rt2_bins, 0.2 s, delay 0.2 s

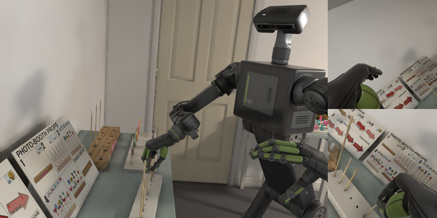R 503 -59 903, 24 6 -97, 96 -14 23, 0, tips 16 41 122, 16 57 126, 4 48 120, -10 40 66, -22 38 59. L 446 423 1107, 55 -56 -62, -43 44 -79, 96, tips 15 12 123, 21 -106 124, 4 -106 125, -13 -107 122, -28 -104 102. Base. Camera 902 817 1371, -43 -87 -24, -90 42 8

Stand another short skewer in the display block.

0 130 128 139 128 128 128 255 128 128 128 128 128 128 128 128 128 128 128 128 128 128 128 128 128 128 128 128 128 0 128 128 128 128 128 128 128 128 128 128 128 128 128 128 128 128 128 128
